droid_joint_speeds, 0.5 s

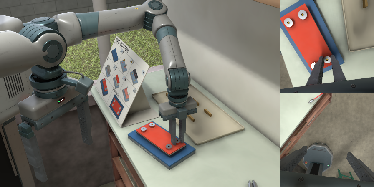R joints 119 30 -102 113 -66 84 -101, 512 -102 352, 0 0 -100, 0 -100 0, 128. L joints 94 63 -117 111 83 -67 -167, 524 397 60, 0 0 -100, 59 81 0, 23. Torso joints 739. Camera 969 -434 809, -51 70 -50, 82 56 -5

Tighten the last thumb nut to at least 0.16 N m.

[0.01, 0.00, 0.00, 0.00, 0.01, 0.01, 0.00, 0.00, -0.02, 0.01, 0.05, -0.01, 0.01, -0.03, 1.63, 0.70, -0.004]
